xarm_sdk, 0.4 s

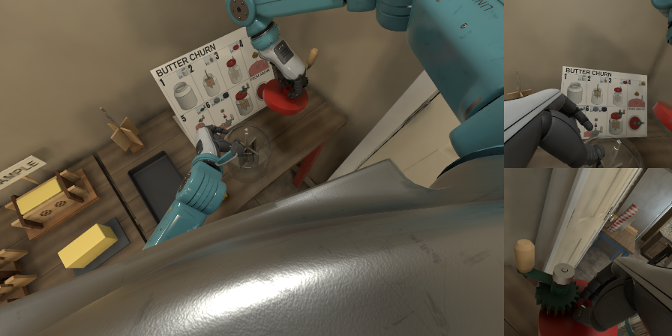R 454 -272 295, 9 -16 -98, -91 -42 -2, 15, tips 14 32 125, 19 62 126, 3 62 125. L 390 -79 254, 34 -69 -64, -90 -44 0, 15, tips 15 -26 124, 15 -68 125, 6 -44 74. Base. Camera 80 -23 735, 39 -15 -91, -36 -93 0
right.set_servo_cartesian([454.3, -271.8, 295.4, -178.9, -10.6, -65.7])
right.set_gripper_position(131)
right.move_thumb(14.5, 32.2, 124.5)
right.move_index(19.3, 62.2, 125.6)
right.move_middle(3.3, 61.7, 124.9)
left.set_servo_cartesian([390.0, -79.2, 254.4, -179.9, -50.1, -64.0])
left.set_gripper_position(134)
left.move_thumb(15.0, -25.6, 124.3)
left.move_index(15.5, -67.6, 124.9)
left.move_middle(6.3, -43.9, 74.1)
base.move(0.0, 0.0, 0.0)

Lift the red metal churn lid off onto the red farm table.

right.set_servo_cartesian([454.1, -270.6, 297.4, -178.9, -11.0, -65.6])
right.set_gripper_position(3)
right.move_thumb(18.1, 63.1, 111.5)
right.move_index(20.0, 40.7, 116.5)
right.move_middle(4.3, 51.8, 121.0)
left.set_servo_cartesian([393.4, -90.9, 258.5, -179.4, -50.4, -62.4])
left.set_gripper_position(139)
left.move_thumb(14.4, -25.5, 124.3)
left.move_index(14.8, -68.7, 124.9)
left.move_middle(6.3, -43.7, 74.7)
base.move(-0.1, -0.1, 0.0)
